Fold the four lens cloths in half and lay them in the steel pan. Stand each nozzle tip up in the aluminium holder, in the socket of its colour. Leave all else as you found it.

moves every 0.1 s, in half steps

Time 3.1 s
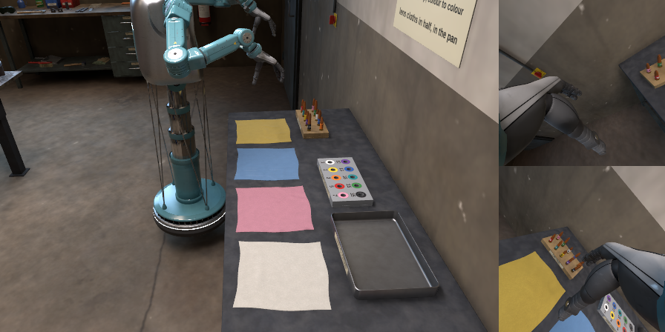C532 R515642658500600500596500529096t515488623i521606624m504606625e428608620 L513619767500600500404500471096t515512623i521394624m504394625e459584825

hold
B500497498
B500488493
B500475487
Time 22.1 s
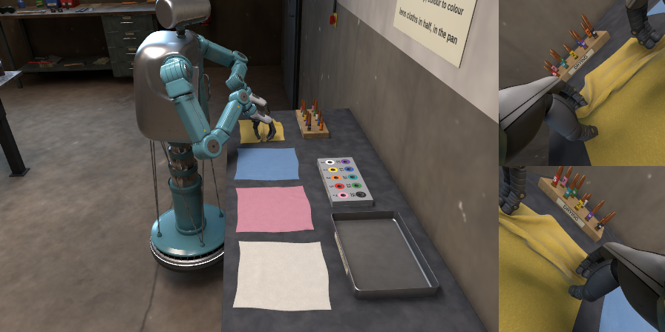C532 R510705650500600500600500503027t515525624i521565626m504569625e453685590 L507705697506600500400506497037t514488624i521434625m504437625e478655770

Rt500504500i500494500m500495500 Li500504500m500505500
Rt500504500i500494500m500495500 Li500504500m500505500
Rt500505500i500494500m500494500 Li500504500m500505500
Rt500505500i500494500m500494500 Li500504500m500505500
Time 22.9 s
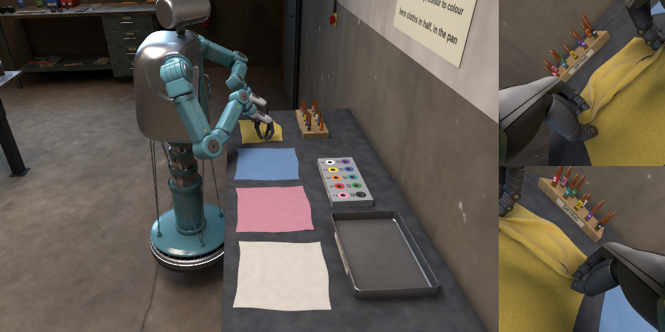C532 R510705650501600500600499503005t515535625i521552626m504558626e453685590 L507705697506600500400506497026t514488624i521444625m504450625e478655770

Rt500506500m500498499 Li500505500m500504500
Rt500506500 Li500505500
Rt500507500 Li500505499m500502500
Rt500508499 Li500506499
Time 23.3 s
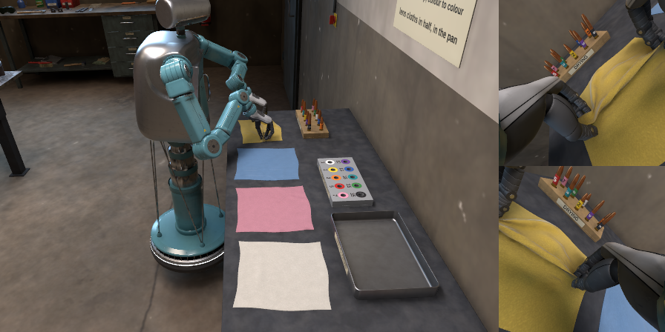C532 R510705650500600500600500503002t515539626i521554626m504558626e453685590 L507705697506600500400506497021t515488624i521450625m504453625e478655770

Rt500506499i500497499 Lt501491500i500502499
Rt500508497i499493498m500497499 Lt501487499i500503499m500502499
Rt501512495i499490497m500495498 Lt501482498i499505498m500504498
Rt501514495i499489496 Lt501484498i499506498
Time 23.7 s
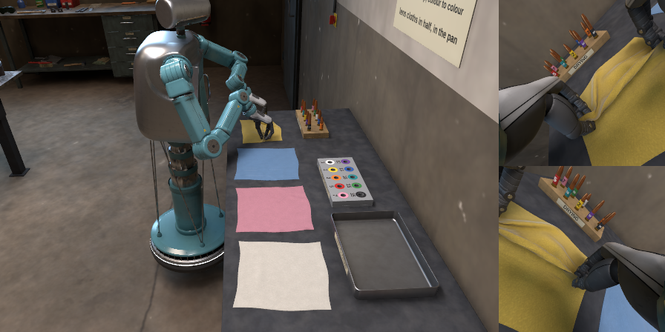C532 R510705650500600500600500503000t515539625i521553626m504556625e453685590 L507705697506600500400506497005t515475623i521455624m504456624e478655770

Lt501489499
R501504498 Lt501494500i500504499
Lt500494499i500504498
Lt500493499
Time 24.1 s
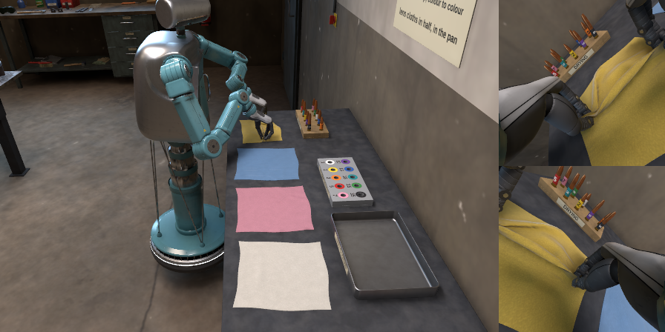C532 R510705650500600500600500503000t515540625i522553626m504555625e453685590 L507705697507600500400507497000t515471623i521457623m504456624e478655770

hold
hold
hold
Lt501492498
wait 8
L502502501
hold
hold
R503496499e509496495 L502494501
R501486498 L502484501499500502500e509488500
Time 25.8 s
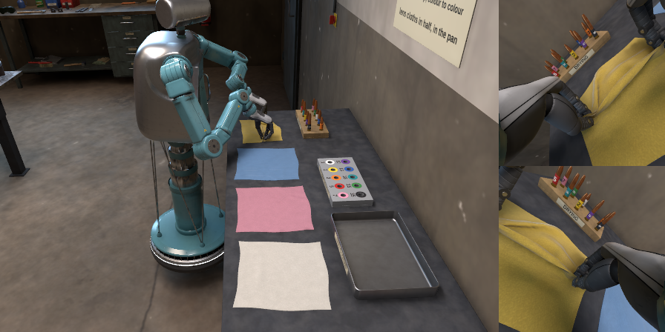C532 R510704650500600500600500503000t515540625i522553626m504555625e453685590 L507704697506600500400506497000t515471624i521457623m504457623e478655770

R501478498501500498500 L503478499e511484501
R500474500 L500476500
R500472500501500498500 L500474500501500503500
R500472500 L502474501
